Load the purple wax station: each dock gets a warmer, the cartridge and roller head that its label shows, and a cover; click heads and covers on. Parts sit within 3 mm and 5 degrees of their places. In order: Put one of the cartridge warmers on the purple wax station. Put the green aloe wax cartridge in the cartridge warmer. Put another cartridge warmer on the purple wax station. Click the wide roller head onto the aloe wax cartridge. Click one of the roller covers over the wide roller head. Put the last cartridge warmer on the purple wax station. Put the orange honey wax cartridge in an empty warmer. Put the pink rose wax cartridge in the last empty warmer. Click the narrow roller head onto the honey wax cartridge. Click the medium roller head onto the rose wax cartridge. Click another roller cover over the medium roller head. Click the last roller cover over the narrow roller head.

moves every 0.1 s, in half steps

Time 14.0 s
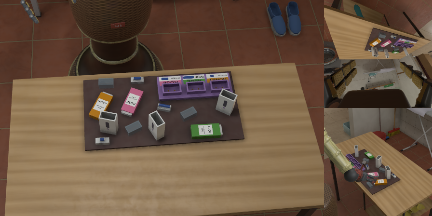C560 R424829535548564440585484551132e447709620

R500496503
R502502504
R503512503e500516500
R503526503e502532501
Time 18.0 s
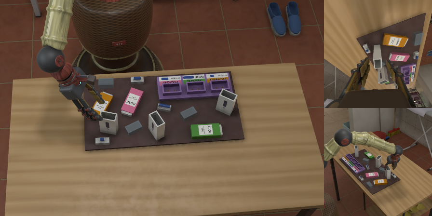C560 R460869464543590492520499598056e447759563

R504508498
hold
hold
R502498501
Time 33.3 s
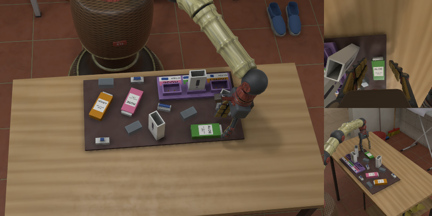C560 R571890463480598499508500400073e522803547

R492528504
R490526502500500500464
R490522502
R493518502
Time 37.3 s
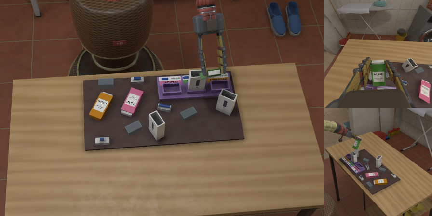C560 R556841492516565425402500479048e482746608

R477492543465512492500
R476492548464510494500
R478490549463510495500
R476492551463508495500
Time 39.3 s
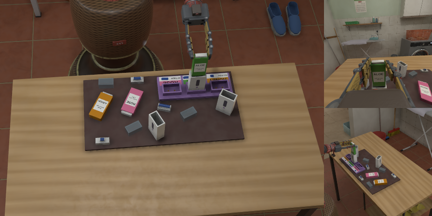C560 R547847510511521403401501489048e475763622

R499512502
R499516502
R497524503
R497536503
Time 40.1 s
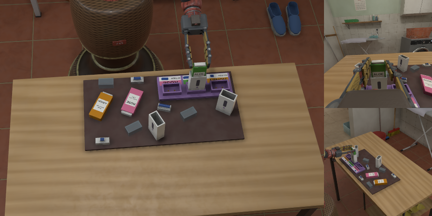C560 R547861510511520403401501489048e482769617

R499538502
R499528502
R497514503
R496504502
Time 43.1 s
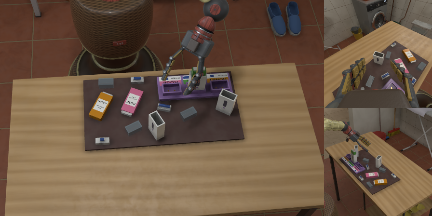C560 R526852480459573445420500560083e493760592

R465498445518530484500
R465508448516528484500
R468522453513526485500
R477536468511524486500
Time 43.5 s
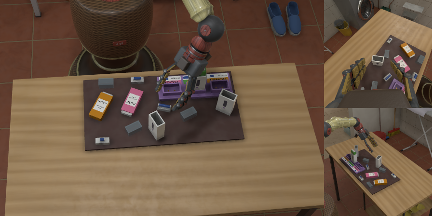C560 R520855468458584464435500576083e495765578

R487548484510522488500
R495556496507518488500
R496558502506514489500
R497546503504510493500
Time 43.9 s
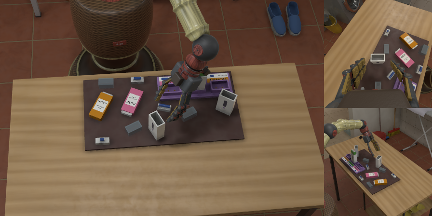C560 R518867466461589476447499585083e496771569

R497528503
R497508503
R497500503
hold
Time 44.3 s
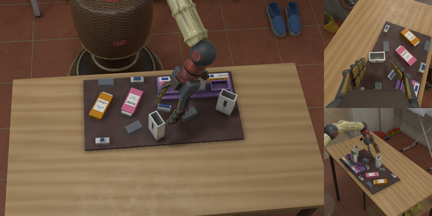C560 R518871466462590478448499586083e496773568

hold
R497498500
R491508495497500500500
R485520490
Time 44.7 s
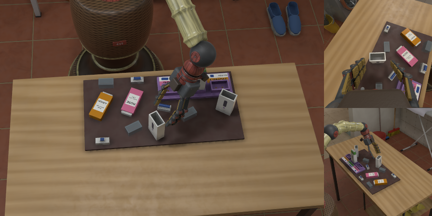C560 R517873465462589477448500586083e496773567

R480532489
R480536489498500499500
R479538491
R481536492498500499466
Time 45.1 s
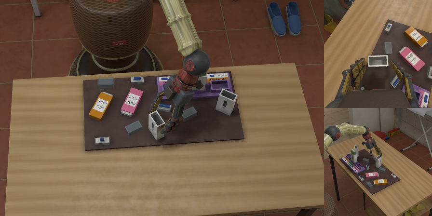C560 R514880463462590477449501586083e495776565

R482530493
R487524494
R491512498
hold
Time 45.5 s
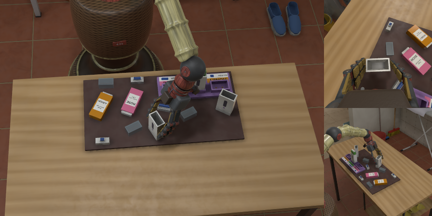C560 R512886461462590476449501586078e495779563

hold
hold
hold
hold
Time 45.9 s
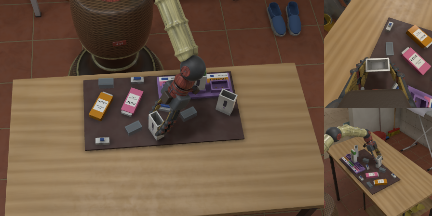C560 R512886461462590476449501586059e495779563

hold
hold
R499472502500498500500
R499444502500494500500
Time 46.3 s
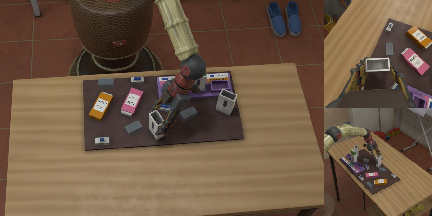C560 R512883461462589476447501585058e494778563

R499412502500486500500
R501394506500480500500
R515388507500476500500
R535396508500474500500
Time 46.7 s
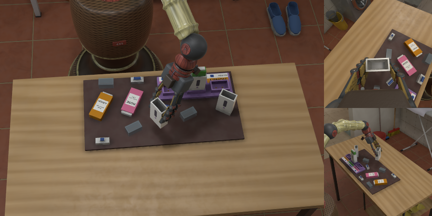C560 R514861462467589470435501576058e491768571

R562418512500472500500
R584440517500470500500
R599466522499468502500
R603482526500466500500
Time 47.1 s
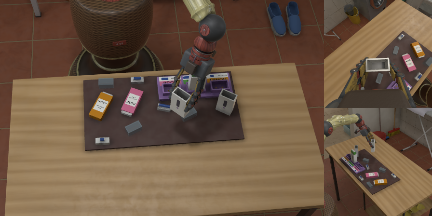C560 R531851465473589463421501561058e495764577

R600494539500466500500
R594494549500464500500
R586494563500464497500
R577496576500466497500
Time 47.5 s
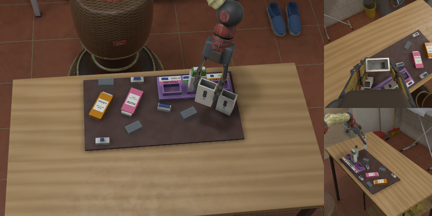C560 R554851477485589457406501535058e499761584

R562496588501466498500
R553496596503466500500
R544498601501468498500
R538504599500470500500
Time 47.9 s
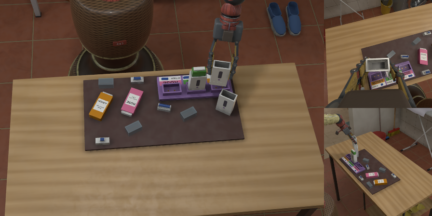C560 R565851495495589454401501514058e497756596

R531522582502474501500
R524544562503478500500
R513566534503482500500
R503570513501484498500
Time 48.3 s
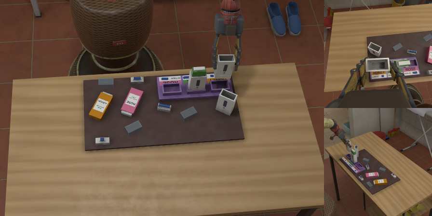C560 R571862509503589454400500495058e496756602

R497566503501488498500
R496552502498492499500
R497534503
R497516503500500500500
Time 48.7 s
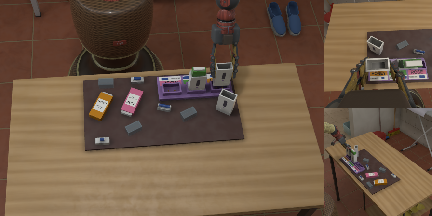C560 R571873509505589454401501490058e497759600

hold
R496498502
hold
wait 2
R499498502
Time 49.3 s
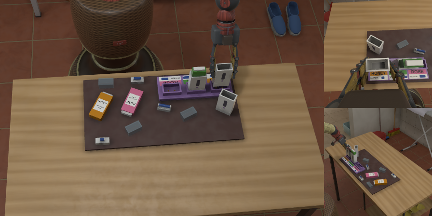C560 R571873509505589455400501490058e498759599

R499502502
R497506500
R496508502500500497500
R496508502
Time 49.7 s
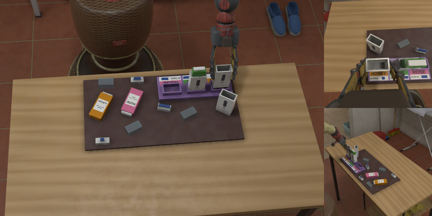C560 R571876509506589455400502490058e498760599

R497506503
R499506502
R499508502
R497508500
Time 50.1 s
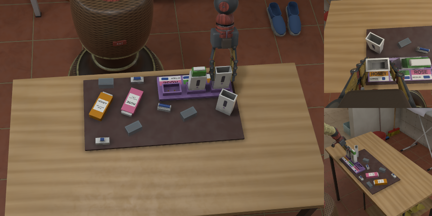C560 R571878509506589455400502490058e499761598

R497506500
R496506502
R497508503
R497508503
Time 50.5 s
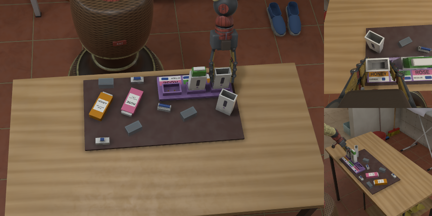C560 R571881509506589455400502490058e500762598

R499508502
R499504502
hold
hold
R499496502
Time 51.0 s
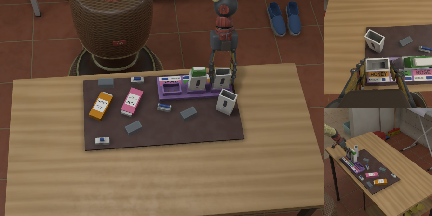C560 R571881509506589455400501490058e500762597

hold
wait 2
R496496502500500500515
hold
hold
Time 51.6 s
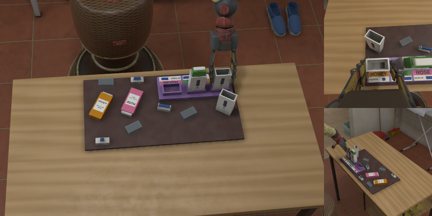C560 R571881509506589455400501490058e500762597

hold
hold
hold
R499496502
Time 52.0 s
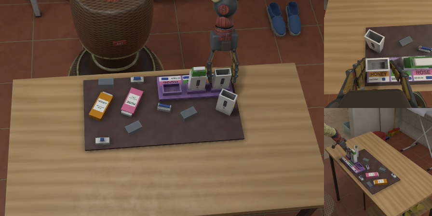C560 R571881509506589455400501490073e500762597

hold
hold
R496482507
R494462516
R492436525
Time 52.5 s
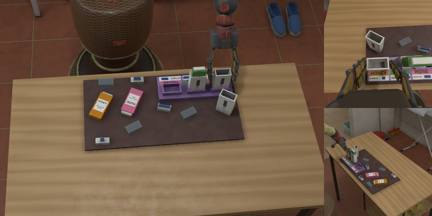C560 R571878510506589455400502490073e498760599

R493418528
R490402518503504500500
R485396506504506501500
R460418485506508499500
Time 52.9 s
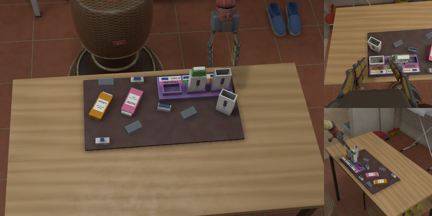C560 R569859514505589456400502492073e492753605

R426452467507510501500
R401480457507512501500
R396490453507512501500
R396498456507512501500
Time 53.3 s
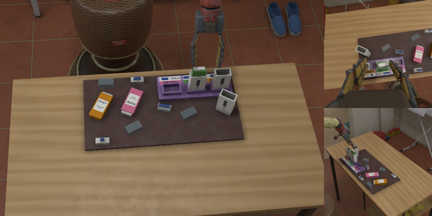C560 R550853506502592460400502500073e484750605

R398500457507512501500
R398504457506512502500
R398510457506512502500
R414528463506512502500
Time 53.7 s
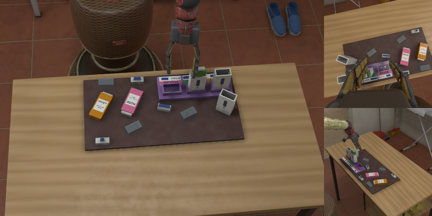C560 R529855496499594465400502509073e479749602

R436548473504510501500
R461562484504508501500
R479568493503508500500
R490572500503508500500
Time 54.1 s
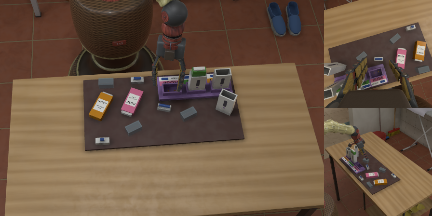C560 R520865491497595469401501515073e479753595

R495574503503506500500
R497570503503504500500
R499564502500504500500
R499546502
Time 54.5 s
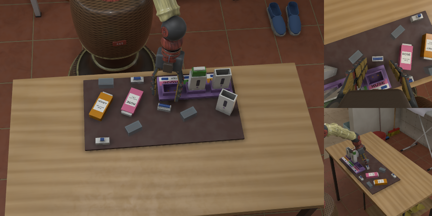C560 R519883491495596472402501520073e483758588

R499524504
R497506503
hold
hold
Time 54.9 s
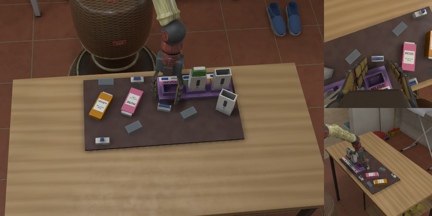C560 R519887491495596471402501520073e483759587

hold
R498510496
R498524490501500498500
R496532489
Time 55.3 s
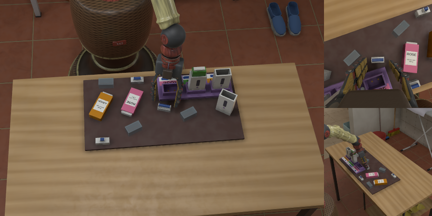C560 R519891490495596472402501520073e484761585

R496528489500500500464
R496524492
R497520495
hold
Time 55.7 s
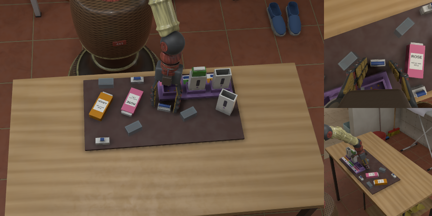C560 R519896488495596472402501520071e486764581

R497500500
hold
R499496502
hold
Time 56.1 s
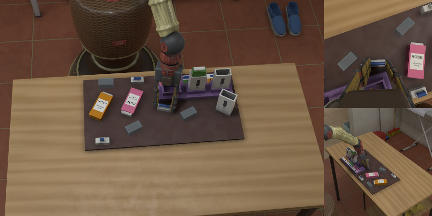C560 R519897488495596472402501520049e486765580

hold
R499476502
R499452502500498500500
R496422502500494500500
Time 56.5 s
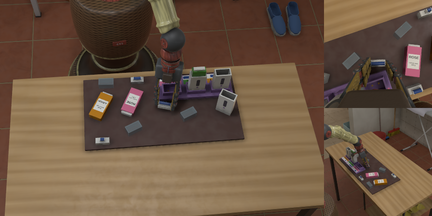C560 R519892488495596471402501520048e485762582

R495406503500492500500
R497396500500490500500
R499396502502488501500
R505398504502486501500
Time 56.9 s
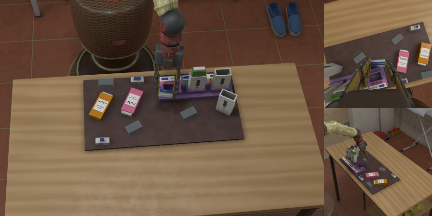C560 R519869488498596471401501511048e480754591

R514400511500486500500
R535414526501486498500
R555430540500486500500
R572458551500486500500
